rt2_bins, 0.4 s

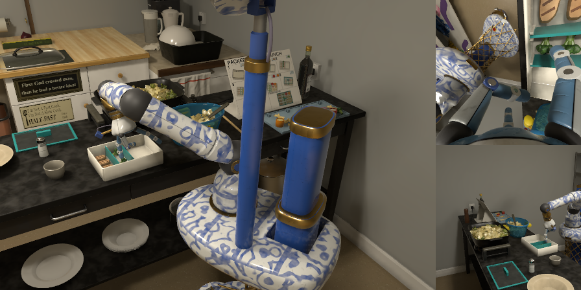R 482 8 928, -40 2 -92, 39 -90 -19, 127, tips 0 29 108, 71 41 146, -90 52 134. Base. Camera -422 919 1690, 44 -75 -50, -85 -52 2

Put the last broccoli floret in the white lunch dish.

0 124 111 136 128 128 128 26 128 128 128 128 128 128 128 128 128 128 128 128
